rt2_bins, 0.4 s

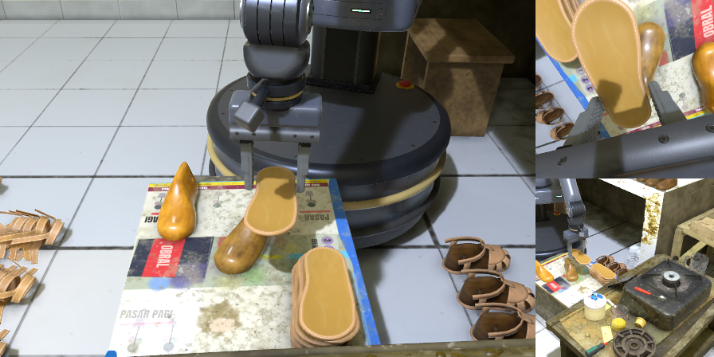R 560 59 408, 0 0 -100, 26 -97 0, 59. Camera 1092 238 789, -78 -28 -56, -34 94 0

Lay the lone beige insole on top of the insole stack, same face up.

0 168 180 117 127 127 132 123
